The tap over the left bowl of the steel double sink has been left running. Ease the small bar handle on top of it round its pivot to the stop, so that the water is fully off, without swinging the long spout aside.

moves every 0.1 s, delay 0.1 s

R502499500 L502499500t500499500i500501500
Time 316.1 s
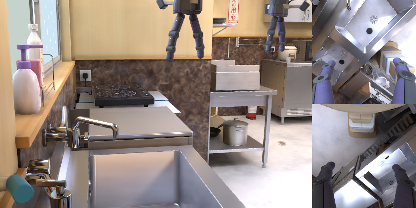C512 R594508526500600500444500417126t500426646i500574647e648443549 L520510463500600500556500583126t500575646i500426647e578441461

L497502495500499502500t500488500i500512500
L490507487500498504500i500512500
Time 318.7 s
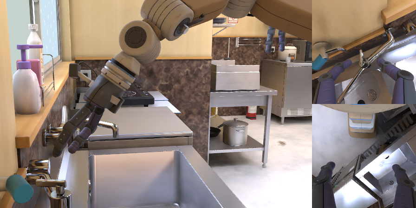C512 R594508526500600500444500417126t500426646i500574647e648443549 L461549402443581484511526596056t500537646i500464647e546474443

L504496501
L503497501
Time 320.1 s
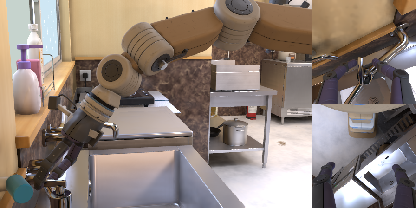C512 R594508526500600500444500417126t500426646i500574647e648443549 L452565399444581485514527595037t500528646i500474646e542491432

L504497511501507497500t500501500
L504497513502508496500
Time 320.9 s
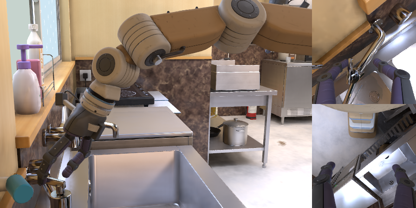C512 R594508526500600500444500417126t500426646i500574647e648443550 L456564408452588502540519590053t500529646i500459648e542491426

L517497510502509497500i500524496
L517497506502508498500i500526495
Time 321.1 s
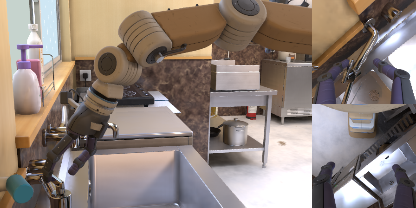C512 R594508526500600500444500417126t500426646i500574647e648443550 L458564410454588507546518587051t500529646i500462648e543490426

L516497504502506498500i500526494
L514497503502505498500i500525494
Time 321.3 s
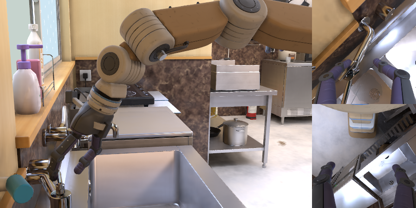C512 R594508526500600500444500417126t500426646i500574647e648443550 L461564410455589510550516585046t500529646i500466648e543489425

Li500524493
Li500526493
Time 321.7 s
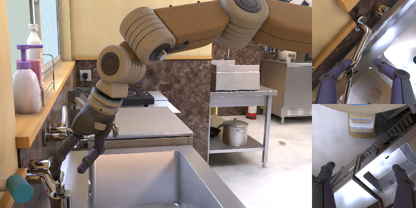C512 R594508526500600500444500417126t500426646i500574647e649443550 L461564410456589512553515583047t500529646i500465648e543489424

Li500530491
L508498503t500508500i500523492
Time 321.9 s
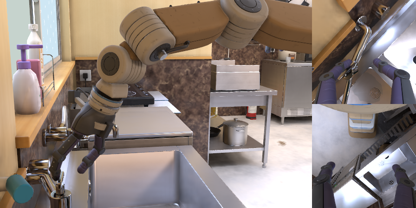C512 R594508526500600500444500417126t500426646i500574647e649443550 L461564410456589512553515583047t500529646i500465648e543489424

L504496503t500520500i500510496
L501491502t500523500i500503497e502511485
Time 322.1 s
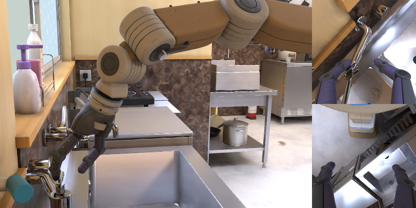C512 R594508526500600500444500417126t500426646i500574647e649443550 L461564410456589512553515583056t500538646i500465647e543490422

L501481501i500500498e503503487
L505473501i500495500e503490496
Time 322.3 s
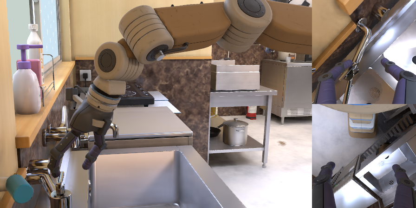C512 R595508526500600500444500417126t500426646i500574647e648442550 L460560410457589512553514584068t500552646i500467645e544490420

L512467503i500486501e503474508
L520463505i500484501
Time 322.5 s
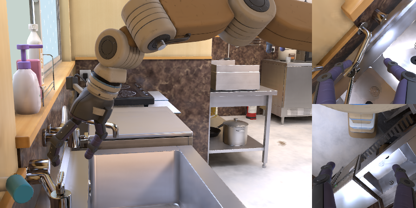C512 R595508526500600500444500417126t500426646i500574647e648443549 L462554411456589512553514584076t500553646i500461646e545484422

L529463506i500487501
L535468507i500492500
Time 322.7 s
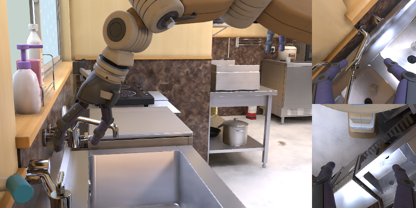C512 R594508526501600500444500417126t500426646i500574647e648443549 L467546412456589512552515584086t500553646i500451647e546475430

L533476507
L527483505
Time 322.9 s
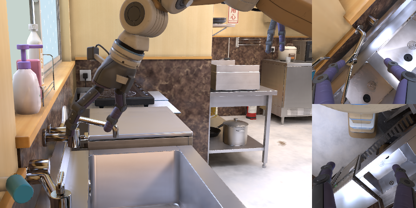C512 R595508526500600500444500417126t500426646i500574647e648443549 L474540413455589512552515584089t500553646i500448647e548468436

L516492503
hold
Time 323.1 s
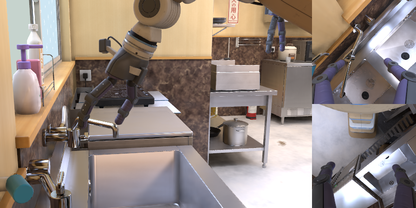C512 R595508526500600500444500417126t500426646i500574647e648443549 L477539414456589512552515584089t500553646i500448647e550466439

hold
L502498500
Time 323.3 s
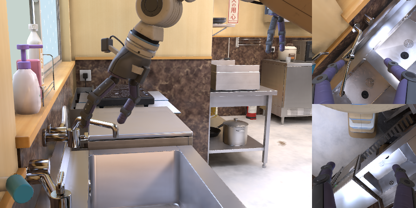C512 R594508526500600500444500417126t500426646i500574647e648443549 L477539414456589512552514584089t500553646i500448647e550466439

hold
hold
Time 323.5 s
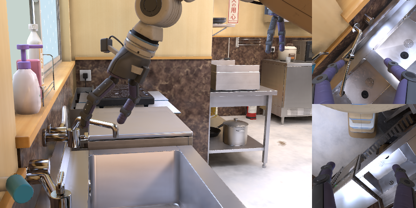C512 R594508526500600500444500417126t500426646i500574647e648443549 L477539414456589512552514584089t500553646i500448647e550466439

hold
hold
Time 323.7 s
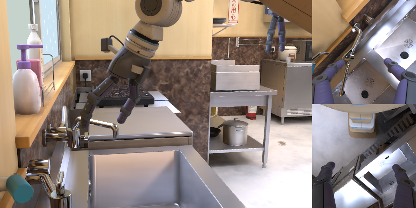C512 R594508526500600500444500417126t500426646i500574647e648443549 L477538414456589512552514584089t500553646i500448647e550466439

hold
hold
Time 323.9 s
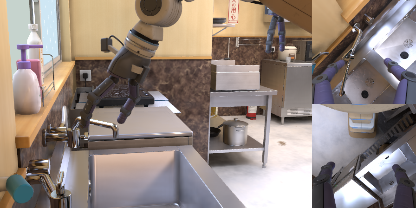C512 R594508526500600500444500417126t500426646i500574647e648443549 L477539414456589512552514584089t500553646i500448647e550466439

hold
hold
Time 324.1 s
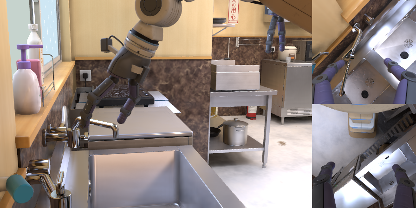C512 R594508526500600500444500417126t500426646i500574647e648443549 L477539414456589512552514584089t500553646i500448647e550466439

hold
hold
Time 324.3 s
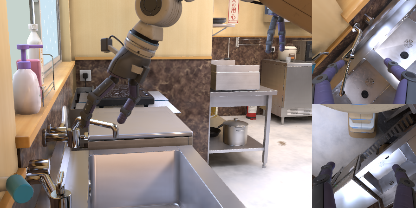C512 R594508526500600500444500417126t500426646i500574647e648443549 L477539414456589512552514584089t500553646i500448647e550466439

hold
hold
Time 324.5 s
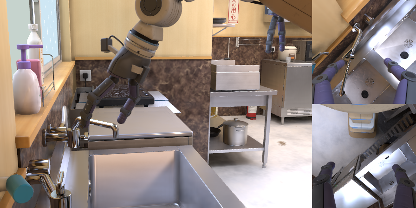C512 R594508526500600500444500417126t500426646i500574647e648443549 L477539414456589512552514584089t500553646i500448647e550466439

done
